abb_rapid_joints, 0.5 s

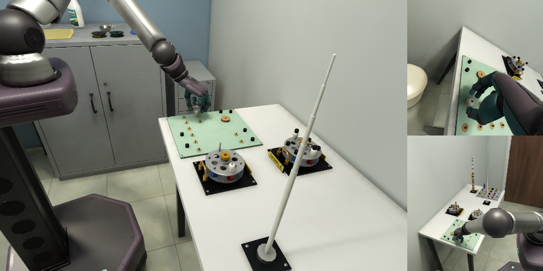R joints -43 62 -49 112 122 13 -62, 544 -31 36, 0 0 -100, 82 -57 0, 26, tips 15 26 125, 24 67 126, 6 68 125, -9 40 66, -22 39 60. Torso joints 662. Base. Camera 151 -760 486, 42 71 -57, 87 -48 4
MoveAbsJ [-42.9,62.1,-49.0,112.2,121.5,13.1,-62.1], vmax, fine, tool0;
g_MoveTo 25.9;
Set_thumb [15.0,26.2,124.5];
Set_index [24.4,66.8,125.9];
Set_middle [5.9,67.6,125.4];
Set_ring [-9.4,39.9,65.6];
Set_little [-21.5,39.0,59.6];
Set_torso [662.4];
Set_base [0.0,0.0,0.0];

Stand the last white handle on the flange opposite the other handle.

MoveAbsJ [-43.7,64.5,-49.8,111.9,123.6,14.6,-62.2], vmax, fine, tool0;
g_MoveTo 14.2;
Set_thumb [15.0,32.2,124.5];
Set_index [23.4,59.8,125.9];
Set_middle [5.8,62.6,125.4];
Set_little [-21.4,38.9,59.6];
Set_base [0.1,0.0,0.0];
